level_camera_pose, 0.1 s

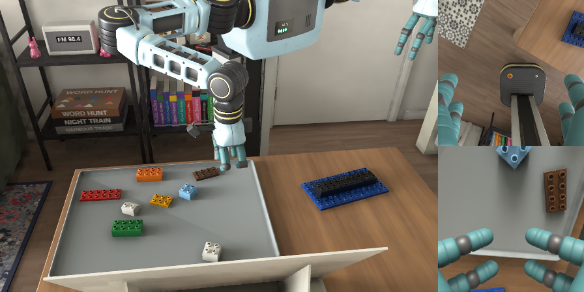R 17 575 726, 1 100 0, -20 0 98, 28, tips 19 -23 110, 19 21 110, -19 21 110, -19 -21 109. L 500 368 937, 0 100 0, -82 0 -57, 112, tips 19 66 131, 19 -66 131, -19 -66 131, -19 66 131. Base. Camera 655, -1 58 81, 100 1 0
R504644432501600500480500598028t500500500i500500500m500500500r500500500 L625592484500600500418500443112t500500500i500500500m500500500r500500500 B500500500

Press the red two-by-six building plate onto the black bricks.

R485644431500600500484500599037t500497501i500505501m500505501r500495501
